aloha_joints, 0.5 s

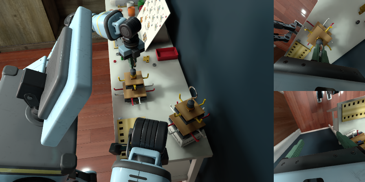R joints 154 44 -96 112 -55 99 -110, 388 -189 1182, 0 0 -100, 0 100 0, 110. L joints 143 75 -100 116 104 -103 -21, 402 388 1076, 0 1 -100, 89 45 0, 4. Torso joints 426. Base. Camera 342 -451 1837, 6 66 -75, 99 -13 -3
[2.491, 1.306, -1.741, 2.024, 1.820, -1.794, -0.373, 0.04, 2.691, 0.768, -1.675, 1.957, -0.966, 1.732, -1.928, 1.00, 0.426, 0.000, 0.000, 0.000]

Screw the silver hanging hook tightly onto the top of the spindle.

[2.533, 1.315, -1.795, 2.035, 1.818, -1.770, -0.377, 0.00, 2.694, 0.767, -1.673, 1.956, -0.964, 1.734, -1.928, 1.00, 0.426, 0.000, 0.000, 0.000]
